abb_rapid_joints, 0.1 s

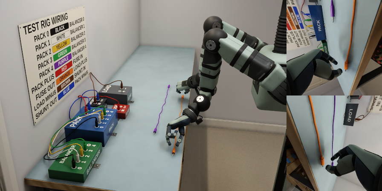R joints 124 -11 16 125 60 25 15, 455 -285 38, 0 -71 -71, 100 1 0, 9, tips 13 24 104, 13 54 105, 5 36 62, -8 34 55. L joints 124 -13 23 124 65 19 18, 451 250 38, 0 71 -71, -100 0 0, 7, tips 13 -26 104, 14 -55 105, 5 -37 62, -9 -34 55. Torso joints 685. Base. Camera 381 1251 678, 18 -90 -40, -98 -19 1
T_ROB_R: MoveAbsJ [124.4,-10.7,16.2,125.4,60.0,24.6,15.0], vmax, fine, tool0;
T_ROB_R: g_MoveTo 9.3;
T_ROB_R: Set_thumb [12.8,23.5,104.1];
T_ROB_R: Set_index [12.9,54.3,105.2];
T_ROB_R: Set_middle [5.3,36.5,62.3];
T_ROB_R: Set_ring [-8.3,34.0,55.0];
T_ROB_L: MoveAbsJ [123.8,-13.2,23.1,124.0,65.5,19.1,18.0], vmax, fine, tool0;
T_ROB_L: g_MoveTo 7.3;
T_ROB_L: Set_thumb [13.2,-26.0,103.6];
T_ROB_L: Set_index [13.6,-55.2,104.5];
T_ROB_L: Set_middle [4.9,-36.7,62.2];
T_ROB_L: Set_ring [-8.7,-33.7,55.2];
Set_torso [685.1];
Set_base [0.0,0.0,0.0];

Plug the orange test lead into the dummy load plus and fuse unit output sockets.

T_ROB_R: MoveAbsJ [119.9,-10.1,16.5,123.5,62.8,26.5,16.7], vmax, fine, tool0;
T_ROB_R: g_MoveTo 9.4;
T_ROB_R: Set_thumb [12.8,23.2,104.4];
T_ROB_R: Set_index [12.6,54.2,105.5];
T_ROB_R: Set_middle [5.2,36.5,62.2];
T_ROB_R: Set_ring [-8.3,33.2,55.6];
T_ROB_L: MoveAbsJ [118.8,-11.6,24.0,122.0,69.4,21.4,19.1], vmax, fine, tool0;
T_ROB_L: g_MoveTo 6.2;
T_ROB_L: Set_thumb [13.1,-28.6,103.2];
T_ROB_L: Set_index [13.5,-53.1,104.1];
T_ROB_L: Set_middle [4.9,-36.3,61.0];
T_ROB_L: Set_ring [-8.1,-33.7,54.4];
Set_torso [684.2];
Set_base [0.2,0.1,0.0];
